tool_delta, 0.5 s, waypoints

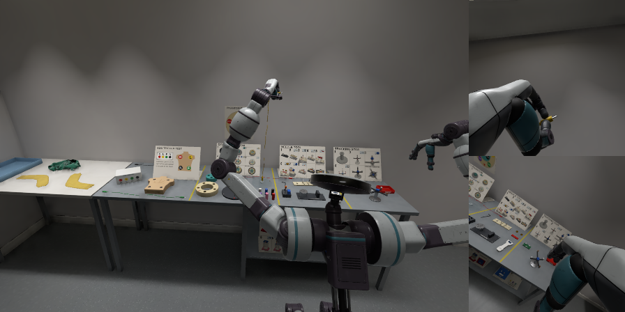R 1063 487 1143, 0 100 0, 6 0 100, 119, tips 21 -13 152, 30 130 154, 6 130 155. L 273 150 1429, 48 45 75, -4 86 -50, 0, tips 25 -44 133, 27 -69 136, 9 -56 79. Base. Camera 949, 0 38 93, 100 -1 0

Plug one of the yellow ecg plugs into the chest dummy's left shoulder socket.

R501500499500500500500 L498501499500500500501t501493497i501507496m500501500 B502516502
